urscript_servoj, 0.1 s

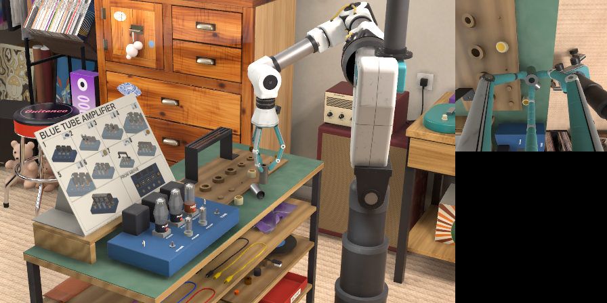R joints 35 95 -62 117 -99 65 79, 303 -427 83, 0 0 -100, -59 81 0, 22, tips 0 -16 198, 15 10 199, -16 10 199. Torso joints 488. Base. Camera 149 1747 992, 12 -92 -37, -99 -13 1
servoj([0.6168, 1.6630, -1.0745, 2.0506, -1.7296, 1.1331, 1.3835])
rq_move(223)
set_thumb([0.000, -0.016, 0.198])
set_index([0.015, 0.010, 0.199])
set_middle([-0.016, 0.010, 0.199])
set_torso([0.488])
set_base([0.000, 0.000, 0.0000])

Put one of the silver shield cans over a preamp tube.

servoj([0.6815, 1.5108, -0.9847, 2.1077, -1.7654, 1.3376, 1.5907])
rq_move(245)
set_thumb([0.000, 0.003, 0.191])
set_index([-0.011, -0.007, 0.187])
set_middle([0.010, -0.005, 0.188])
